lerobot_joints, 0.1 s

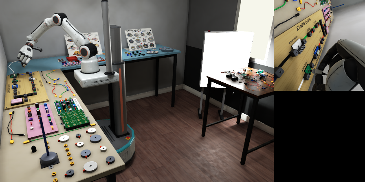R joints 51 40 82 -99 -99 36, 586 -332 966, 60 8 -79, -6 100 5, 0, tips 23 51 154, 26 81 157, 9 64 89, -15 61 80, -31 60 72. Torso joints 529. Base. Camera 519 1828 1516, -41 -83 -39, -89 45 -2
{"j1.pos": 50.8, "j2.pos": 39.7, "j3.pos": 82.4, "j4.pos": -99.1, "j5.pos": -99.4, "j6.pos": 35.9, "grip.pos": 0, "thumb_x.pos": 23.4, "thumb_y.pos": 50.7, "thumb_z.pos": 153.8, "index_x.pos": 25.7, "index_y.pos": 80.7, "index_z.pos": 156.7, "middle_x.pos": 9.4, "middle_y.pos": 64.2, "middle_z.pos": 89.2, "ring_x.pos": -14.7, "ring_y.pos": 60.9, "ring_z.pos": 79.5, "little_x.pos": -31.4, "little_y.pos": 59.7, "little_z.pos": 71.9, "t1.pos": 528.6, "forward.pos": 0.0, "left.pos": 0.0, "turn_left.pos": 0.0}

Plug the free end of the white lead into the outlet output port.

{"j1.pos": 50.1, "j2.pos": 39.7, "j3.pos": 85.9, "j4.pos": -92.6, "j5.pos": -96.3, "j6.pos": 25.1, "grip.pos": 0, "thumb_x.pos": 26.9, "thumb_y.pos": 68.2, "thumb_z.pos": 145.5, "index_x.pos": 29.7, "index_y.pos": 63.9, "index_z.pos": 146.8, "middle_x.pos": 9.4, "middle_y.pos": 64.2, "middle_z.pos": 89.2, "ring_x.pos": -14.3, "ring_y.pos": 60.7, "ring_z.pos": 79.3, "little_x.pos": -30.5, "little_y.pos": 59.4, "little_z.pos": 71.6, "t1.pos": 528.5, "forward.pos": 0.0, "left.pos": 0.2, "turn_left.pos": 0.0}
